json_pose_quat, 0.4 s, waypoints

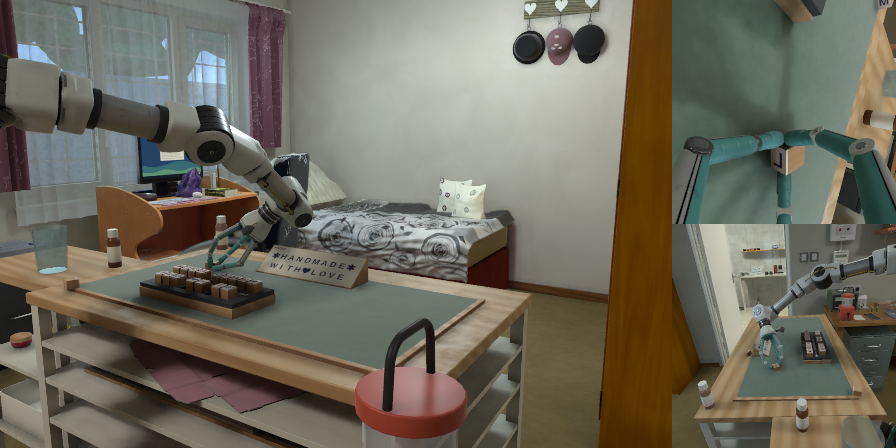R 509 -549 26, 25 69 -68, 67 38 64, 20, tips 0 -7 199, 6 3 200, -31 18 202. Base. Camera -1010 -601 398, 97 -18 -17, -19 -98 0
{"arm": {"position": [0.509, -0.549, 0.026], "rotation": [0.036, -0.386, -0.831, -0.399], "gripper": 0.020, "thumb": [0.000, -0.007, 0.199], "index": [0.006, 0.003, 0.200], "middle": [-0.031, 0.018, 0.202]}, "base": [0.000, 0.000, 0.000]}

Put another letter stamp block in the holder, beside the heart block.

{"arm": {"position": [0.509, -0.549, 0.027], "rotation": [0.034, -0.390, -0.830, -0.398], "gripper": 0.017, "thumb": [0.000, -0.007, 0.200], "index": [0.006, 0.004, 0.199], "middle": [-0.028, 0.016, 0.202]}, "base": [0.000, -0.001, 0.000]}
